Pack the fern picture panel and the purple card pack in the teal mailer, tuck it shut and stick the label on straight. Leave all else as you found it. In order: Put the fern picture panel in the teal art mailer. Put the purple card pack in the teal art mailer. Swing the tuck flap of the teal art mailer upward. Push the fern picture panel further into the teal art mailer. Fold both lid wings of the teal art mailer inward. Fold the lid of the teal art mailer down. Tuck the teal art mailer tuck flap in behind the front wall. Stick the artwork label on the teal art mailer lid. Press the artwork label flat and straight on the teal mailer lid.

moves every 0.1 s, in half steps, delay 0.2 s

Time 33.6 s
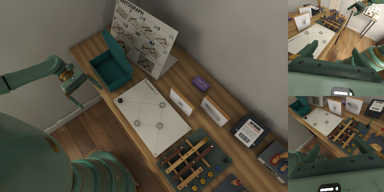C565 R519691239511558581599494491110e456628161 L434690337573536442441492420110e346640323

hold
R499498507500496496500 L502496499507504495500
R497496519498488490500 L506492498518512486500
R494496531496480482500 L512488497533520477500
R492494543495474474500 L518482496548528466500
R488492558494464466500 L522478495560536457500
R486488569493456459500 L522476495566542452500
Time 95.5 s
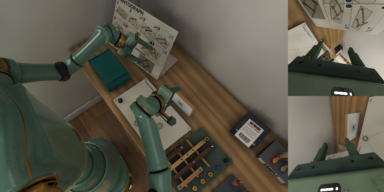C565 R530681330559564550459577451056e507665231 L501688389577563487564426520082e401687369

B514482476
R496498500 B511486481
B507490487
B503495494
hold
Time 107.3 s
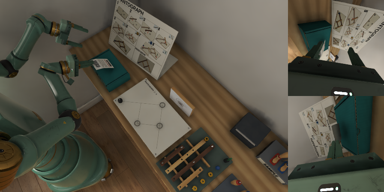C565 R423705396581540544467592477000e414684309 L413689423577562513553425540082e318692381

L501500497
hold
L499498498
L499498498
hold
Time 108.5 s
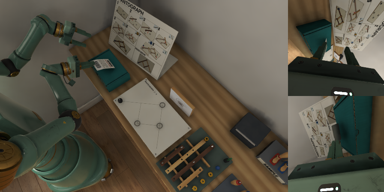C565 R424708396582535545471593479000e414684309 L419692421576564506562424522044e323690383

R507524501505500491500 L548524479523540507500
R507522501506500493500 L546524480524540509484
R505518502505500496500 L545526483524540509500
R503514503503500497500 L545528483523538507488
R503512501 L544536476520534506500
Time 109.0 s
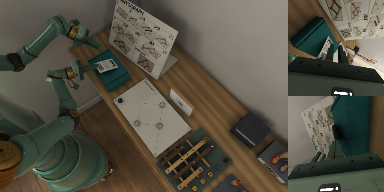C565 R426715397584527546478596484000e413684310 L433699416570571493568430479012e334684387

R502510499 L544548470518530507500
R502508499 L537556469512518503500
R501506502 L528560468
L514552477
R500500500 L504540489
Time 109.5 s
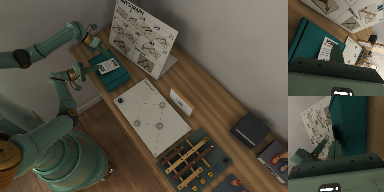C565 R427718398585526547479597485000e412684310 L444712408563576486563439451000e344681385

L501528497
R499500498501500497500 L499520498
L499510498
R497498499500500500500
hold
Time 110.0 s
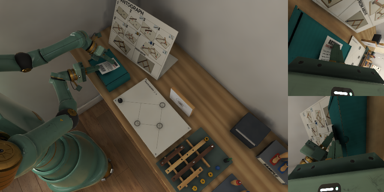C565 R427718398585525547480597486000e411684310 L446720406564576487562439452000e345682383

hold
R499500498500500500514
hold
hold
R500498500
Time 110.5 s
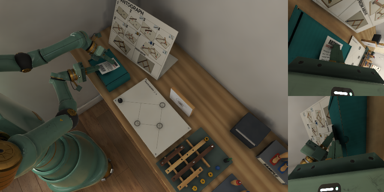C565 R427718398585525547479597486014e411684310 L446720406564576487562439452000e345682383

R497498499
R487498490
R475498483
R468496477
R468492477 L497504499
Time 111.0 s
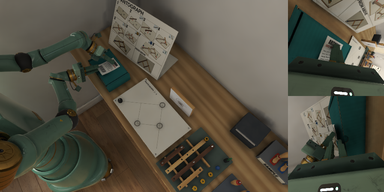C565 R424718396585525547479597486014e410685309 L446720406564575487562439452000e344682383

R477486477500496500500e510512483 L497494499
R489476474500492500500 L494484496
R502466471500488500500 L473484479e474520491
R513456464500484500510 L452494464e451536482
R522448460501480497500 L462512473
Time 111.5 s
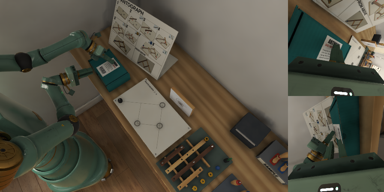C565 R418714390582526551480597484014e415689302 L445718406564576487563439452000e342684382

R533444455501478497524 L484526489
R540444452500478500500 L497520497
R544446450500480500516e592474445 L499504498
R540454452501480497500e586468447 L497492499
R536462458501482497510e574466450 L493480494
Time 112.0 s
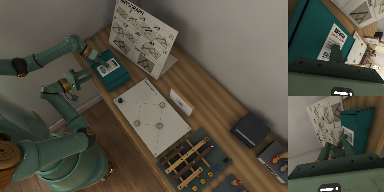C565 R426699377571526566483597481053e439687287 L438721401564576487563439452000e336688380

R528472468500486500500e555468461 L472482480
R519480479500490500500 L453494466
R509488490 L463514475
R503496497 L484528489
L497522497
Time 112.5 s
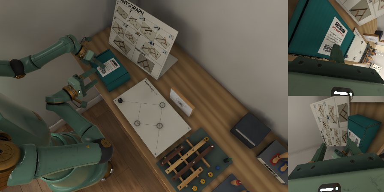C565 R433691368561525575487597479065e452680277 L431718396564576487563439452000e329692378

L499504498
L499488498
L499470498
L499448498e507492510
L496436500498498501500e507492512
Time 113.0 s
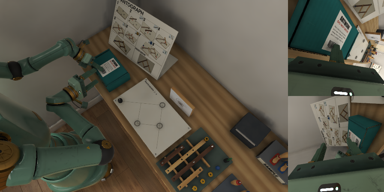C565 R434691368561525575487597479065e452680277 L431719396564576487563439452000e328692379

L490432511493488499500e500492515
L483438525487478495524e489494514
L479452533482472493500e483500507
L478470534482470493521
L478476536482468493500
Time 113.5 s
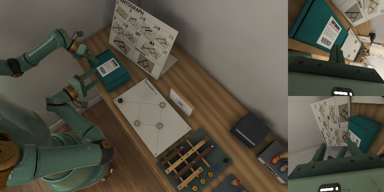C565 R434691368561525575487597479065e452680277 L428703399567573490566434464024e327690382

L477476538482468493513
L477476538482468493500
L477476536480468494513
L478478536480468494500e491504493
L477478536482468495512e494506492
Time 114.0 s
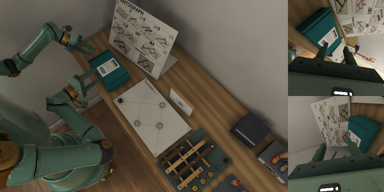C565 R434691368561525575487597479065e452680277 L421696410574567498567426498061e321691382

L477476536482468495500
L477478536482468493510
L479480533484472494500
L483482527487478495500
L489490516492486497500
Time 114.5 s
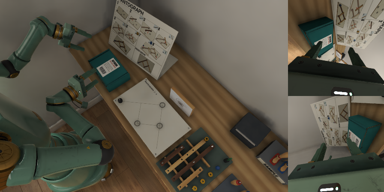C565 R434691368561525575487597479065e452680277 L415690420577563509558425532084e319692381

hold
L500498500
hold
hold
hold
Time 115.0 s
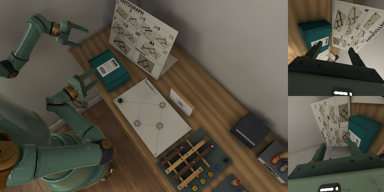C565 R434691368561525575487597479065e452680277 L413688423577562513553425540084e319692381

hold
hold
hold
hold
hold
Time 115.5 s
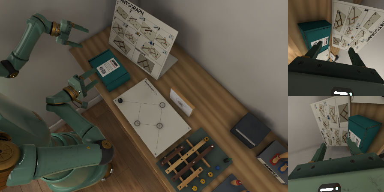C565 R434691368561525575487597479065e452680277 L413688423577562513553425540084e319692381

hold
hold
hold
hold
hold
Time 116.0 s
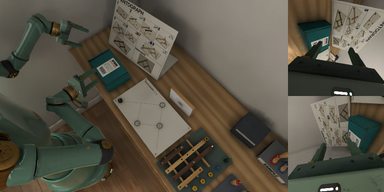C565 R434691368561525575487597479065e452680277 L413688423577562513553425540084e319692381

done
